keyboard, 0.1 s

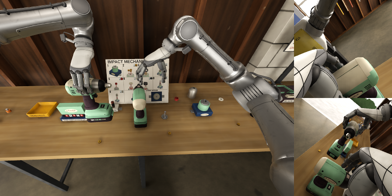R 25 286 448, 1 100 -1, -100 1 -3, 87, tips 10 0 134, 25 103 135, 6 102 135, -11 104 131. L -249 276 392, 0 100 0, -6 0 100, 55, tips 13 -15 134, 25 -85 135, 7 -86 136, -11 -86 131. Base. Camera 1485, 0 65 76, 100 0 0

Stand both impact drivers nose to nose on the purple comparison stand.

R> a17 f6 s1 q1 x1 L> a19 r5 w3 x15
